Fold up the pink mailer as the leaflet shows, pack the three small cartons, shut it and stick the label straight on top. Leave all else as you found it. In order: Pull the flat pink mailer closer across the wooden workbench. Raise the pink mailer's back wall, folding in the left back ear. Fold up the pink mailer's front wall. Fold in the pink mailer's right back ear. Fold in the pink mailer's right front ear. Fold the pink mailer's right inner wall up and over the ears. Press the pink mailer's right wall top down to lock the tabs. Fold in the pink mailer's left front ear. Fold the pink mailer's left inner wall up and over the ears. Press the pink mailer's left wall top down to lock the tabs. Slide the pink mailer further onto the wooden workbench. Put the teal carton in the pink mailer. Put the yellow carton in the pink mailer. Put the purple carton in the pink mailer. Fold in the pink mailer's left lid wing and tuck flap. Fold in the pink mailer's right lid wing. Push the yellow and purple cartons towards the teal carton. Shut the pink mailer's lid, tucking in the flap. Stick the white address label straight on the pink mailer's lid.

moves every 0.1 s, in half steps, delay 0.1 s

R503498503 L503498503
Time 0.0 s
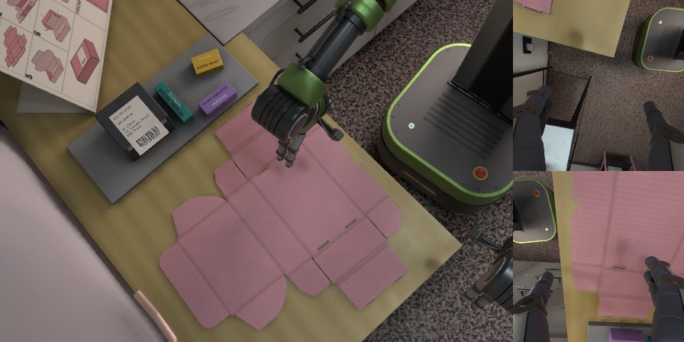C571 R504761356500600500436500424126t500425646i512574647m488574647e545675405 L588761285500600500565500576126t500575645i512426647m488426647e629675334

B503499498
B511497492
B521493485
B531489479
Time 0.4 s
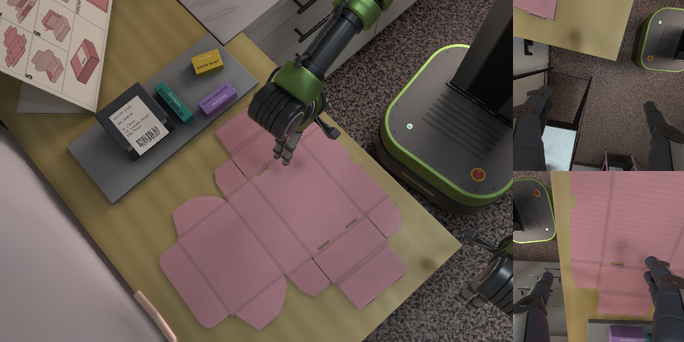C571 R501761357500600500434500425126t500425646i512574647m488574647e543675405 L584761284500600500566500575126t500575645i512426647m488426647e627675333

R491504499 B538487474
B542486471
B542486471
B539487473
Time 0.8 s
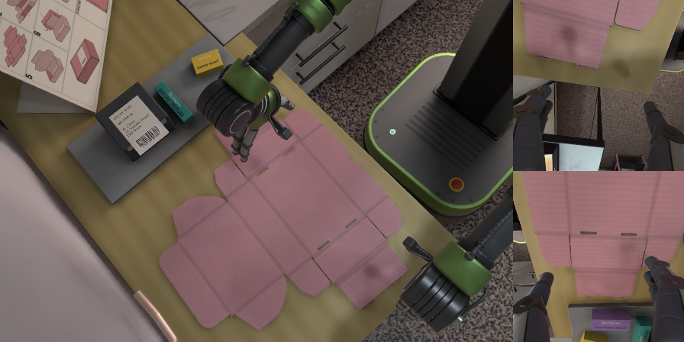C571 R478762359500600500429501430126t500425646i512574647m488574647e526674403 L555762280500600500572500570126t500575645i512426647m488426647e604674325

B533489476
B525491481
B515495489
hold
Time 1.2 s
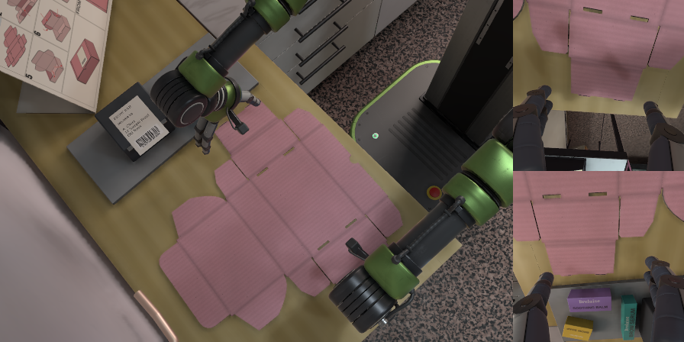C571 R461762363500600500424500435126t500425646i512574647m488574647e512676405 L533762279500600500576500565126t500575645i512426647m488426647e584676322

hold
hold
hold
L498498501
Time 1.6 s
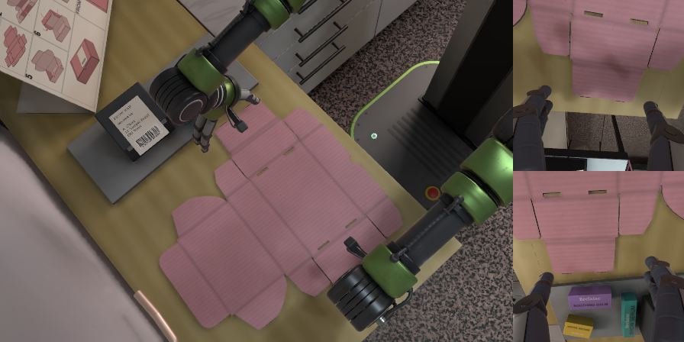C571 R462761363500600500424500435126t500425646i512574647m488574647e511676405 L534761279500600500576500565126t500575645i512426647m488426647e583676321

hold
hold
hold
hold
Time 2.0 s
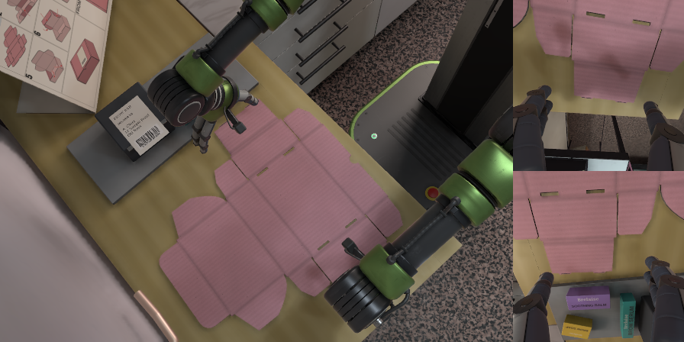C571 R461761363500600500424500435126t500425646i512574647m488574647e510675404 L533761279500600500576500565126t500575645i512426647m488426647e582675321

hold
hold
hold
R480494480488500513500 L464494488495516521500
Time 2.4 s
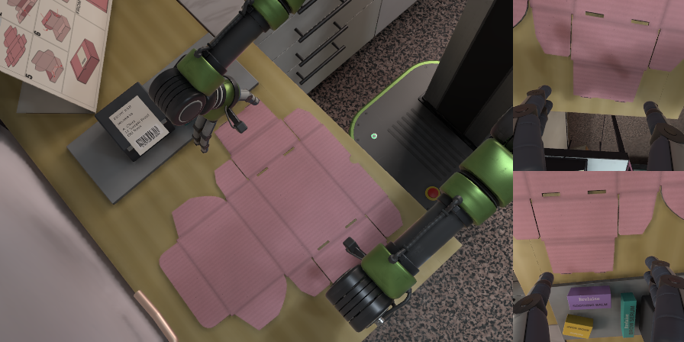C571 R462761363500600500424500435126t500425646i512574647m488574647e510675405 L534761279500600500576500565126t500575645i512426647m488426647e582675321

R459490458478500527500 L428490473492534541500
R451486448469500537500 L410484471488550554500
R457484452468500540500 L418480479487556552500
R468480461468500540500 L430478496488562547500
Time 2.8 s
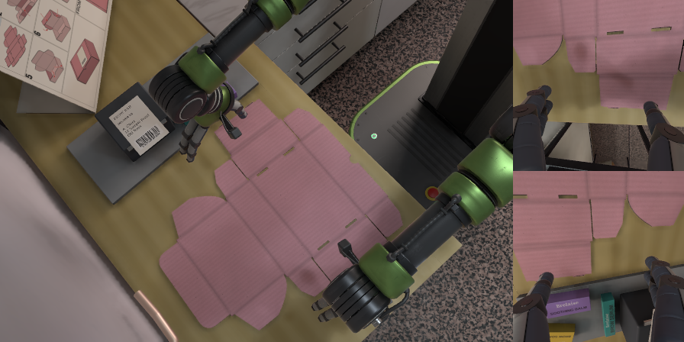C571 R454760356485598487426480436126t500425646i512574647m488574647e513678406 L521760275477597498585522547126t500575645i512426647m488426647e582675321

R477476468468500540500 L440474505490566542500
R482470468465498539500 L447474513490568536500
R484464468465498539500 L451474516488570532500
R485462465465500539500 L451474518487570528500
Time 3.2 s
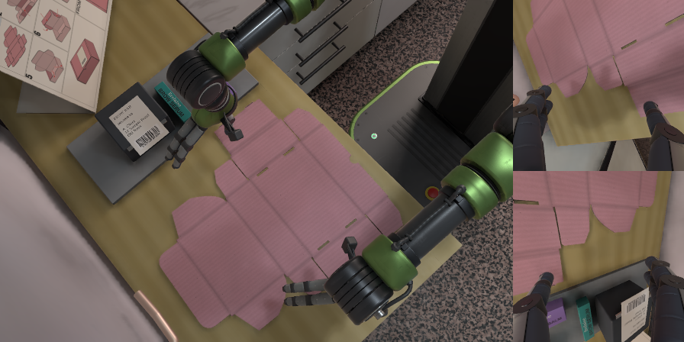C571 R449755349462587468434451443126t500425646i512574647m488574647e522687413 L509755276454588507588546509126t500575645i512426647m488426647e585679324

R486464467468500535500 L455476517484568527500
R490474478477500525500 L471484513488546519500
hold
R499494498 L499496503499506503500
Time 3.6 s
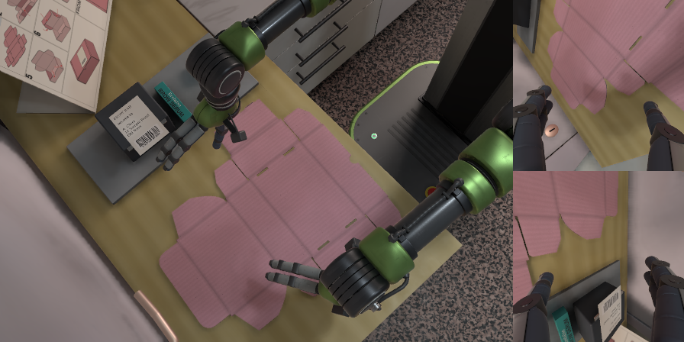C571 R446750343448573455445431453126t500425646i512574647m488574647e530692419 L502752278446582518579557476126t500575645i512426647m488426647e585680326

hold
hold
R503520501 L503518503
R505538502 L505538502
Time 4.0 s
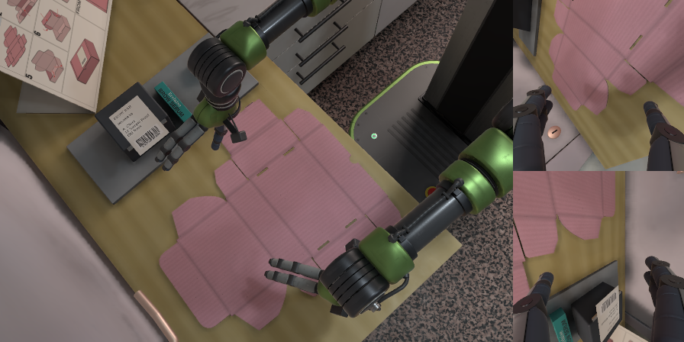C571 R446749343447571454446429454126t500425646i512574647m488574647e530692419 L501752278446582519577558473126t500575645i512426647m488426647e585680326

R508552504 L505552502
R506550504 L505550502
R505536502 L505532502
L505514502
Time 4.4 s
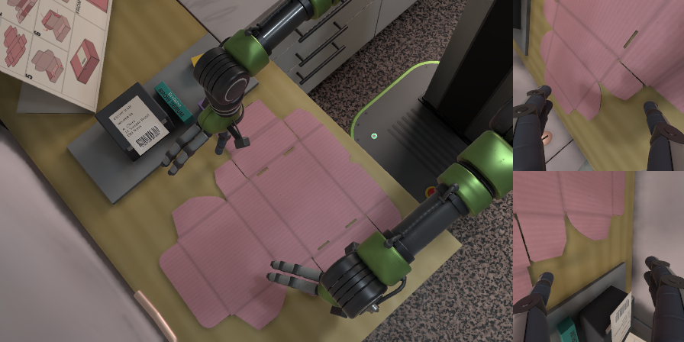C571 R447758343447571454446429454126t500425646i512574647m488574647e530692419 L502761278446582519577558473126t500575645i512426647m488426647e583678324

hold
hold
L503498503
hold
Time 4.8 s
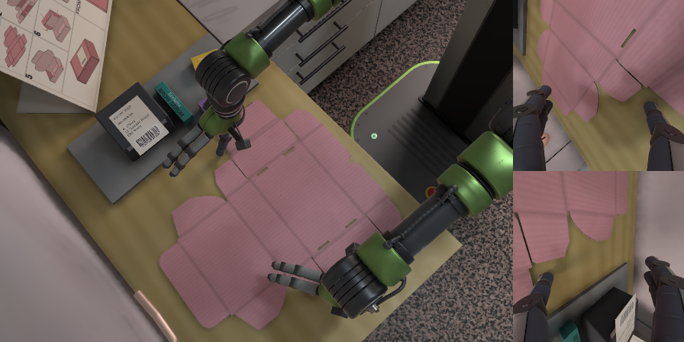C571 R447760343447571454446429454126t500425646i512574647m488574647e530692419 L502762278446582519577558473126t500575645i512426647m488426647e583678324

L503498503
R501496504 L503496503
hold
hold
R503498501
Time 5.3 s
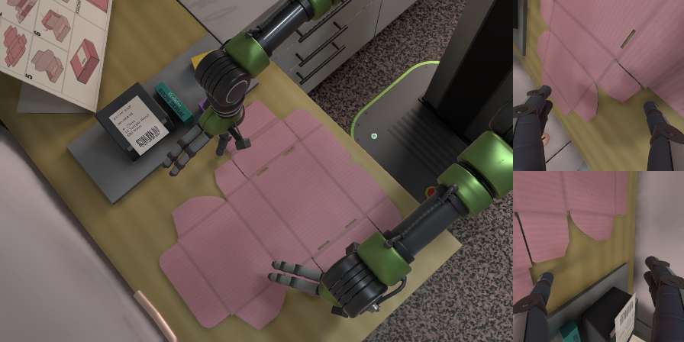C571 R447759343447571454446429454126t500425646i512574647m488574647e530692419 L502762279446582519577557473126t500575645i512426647m488426647e583678324

hold
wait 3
R501500502 L503500503
hold
hold
